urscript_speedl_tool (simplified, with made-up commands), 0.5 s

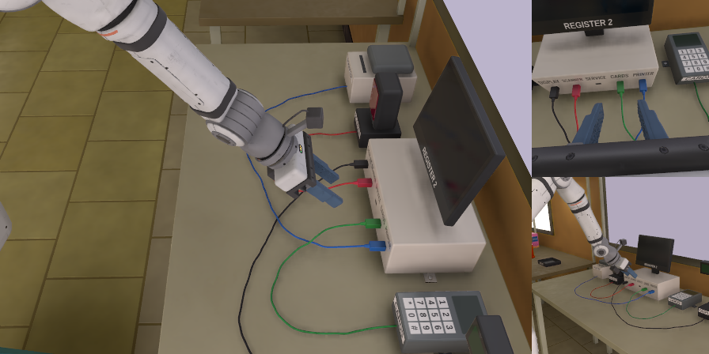R 114 673 610, 71 71 1, 2 -1 -100, 45. Camera 814, 0 73 69, 100 0 0

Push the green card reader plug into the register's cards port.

speedl(in_tool([0.003, -0.001, -0.028, 0.00, 0.00, 0.00]), a=5)
rq_move(151)
